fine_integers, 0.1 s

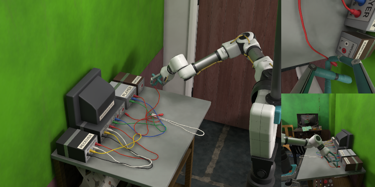R 719 -483 54, 57 -24 -78, 72 -30 62, 32, tips 0 53 154, 6 4 199, -6 2 199. Base. Camera -83 1517 1454, 34 -76 -56, -92 -40 -1
71905,-48318,5394,21101,14067,4881,3197,0,5336,15406,596,408,19906,-611,240,19876,0,0,0

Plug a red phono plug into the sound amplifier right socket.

72455,-47591,5052,19950,16251,5542,2870,0,5334,15402,-391,137,19552,418,221,19533,-12,-6,3
